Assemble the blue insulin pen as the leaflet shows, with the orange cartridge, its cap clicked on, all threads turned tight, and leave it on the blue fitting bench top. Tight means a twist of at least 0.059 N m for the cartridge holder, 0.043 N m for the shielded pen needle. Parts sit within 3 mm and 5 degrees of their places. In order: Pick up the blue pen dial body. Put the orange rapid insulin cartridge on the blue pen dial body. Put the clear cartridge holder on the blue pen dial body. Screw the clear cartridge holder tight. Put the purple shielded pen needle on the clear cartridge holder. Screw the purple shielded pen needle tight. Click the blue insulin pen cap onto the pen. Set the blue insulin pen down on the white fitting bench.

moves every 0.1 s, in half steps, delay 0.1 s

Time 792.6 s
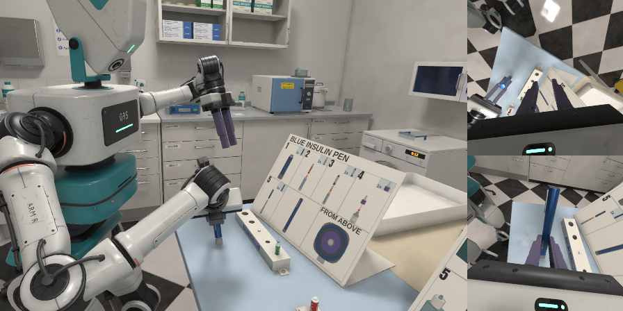C517 R493605437501573568598486514018e440581344 L501564489529594482551501586036e463527569

R500510500467482492500
R500510500467484490500
R500510500467486490500
R501508498468486489500
R503508497468486489500
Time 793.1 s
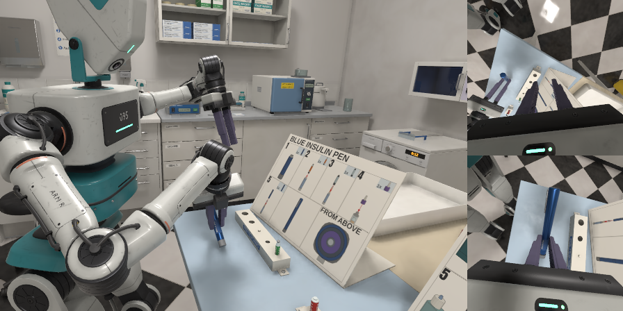C517 R493608437499591542593485535018e453574352 L501564490528594482551501586036e462527569

R501508498467486490500
R501508498466488488500
R504508499466488488500e537456534
R504508499466488488500e539438531
R503508497468488487500e535434534
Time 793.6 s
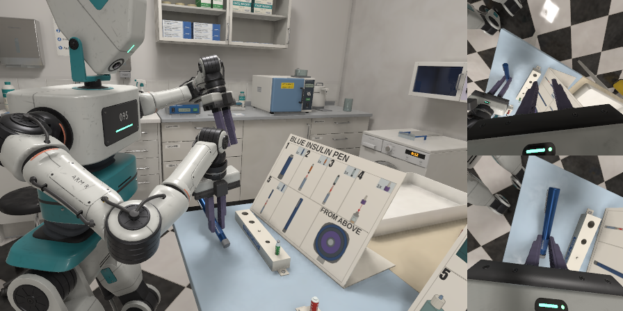C517 R493610436506599511586490550018e463565362 L501564490529594482551501586036e462527569

R501508498468488487500e533434539
R503510497468488487500e530434546
R504512499470490489500e525446549 Le497494503
R504514499475492492500e517464551
R502520500484494496500e508488533
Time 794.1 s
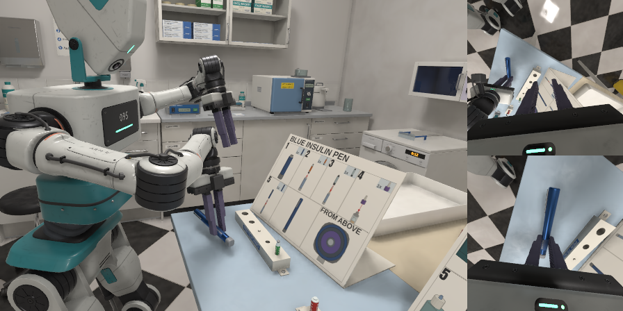C517 R495613435518597481579497561018e472548374 L501564490528594482551501586036e462526570

R500528500e502502510
R500524500e500506498 L500500500
R500512502e500506498
Re500504498
hold
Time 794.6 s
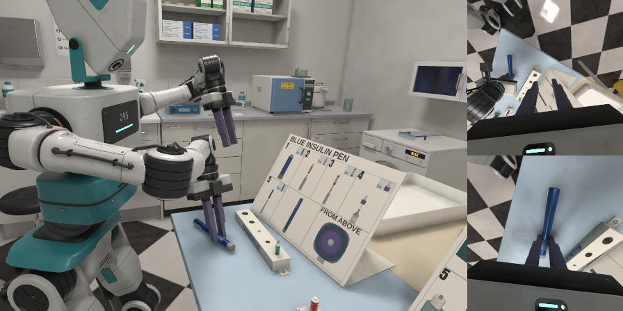C517 R495619435520595475577500564018e473547378 L501563490529594482551501586036e462526570

hold
R500502500500500500521
hold
hold
hold
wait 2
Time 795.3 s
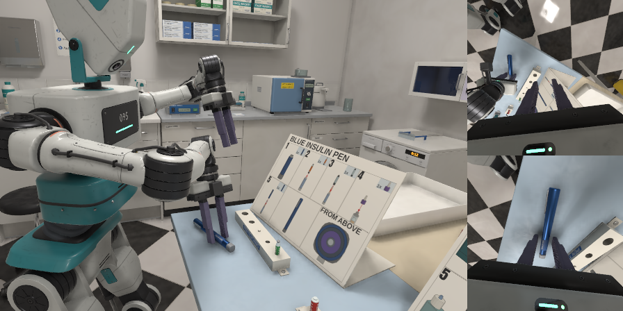C517 R495619435520595475577500564040e473547378 L501563490528594482551501586036e462526570

R500496500
R497488503
R495476505
R492462510e504466507
R489450513e505448511
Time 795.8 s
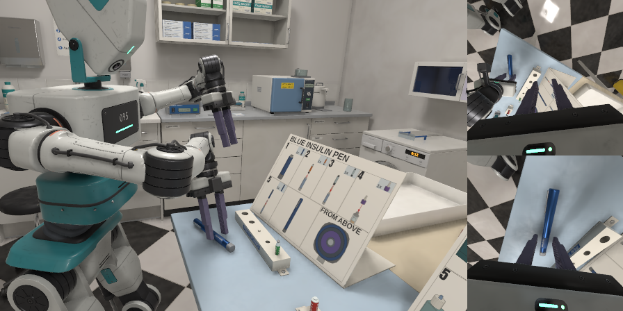C517 R494615436520595475577500564039e473546378 L501563490528594482551501586036e462526570

R489440513e502430518
R489436513e500432516
R490442511e499454511
R492454508e498464507
R495476505e498474507
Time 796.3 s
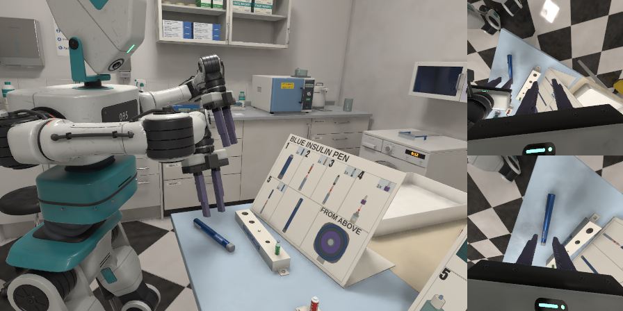C517 R491600440520595475577500564039e474530381 L501563490529594482551501586036e462526570

hold
R502500500
hold
hold
hold
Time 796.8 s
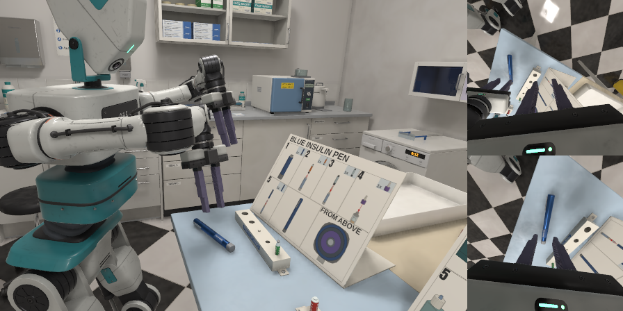C517 R491597440520595475577500564039e473527382 L501563490528594482551501586036e462526570

hold
hold
hold
hold
hold
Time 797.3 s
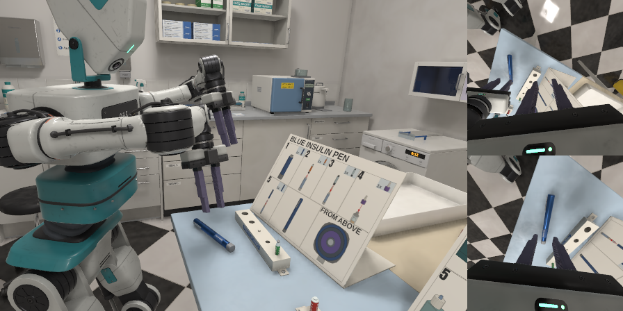C517 R491597440520595475577500564039e473527382 L501563490529594482551501586036e462526570

done
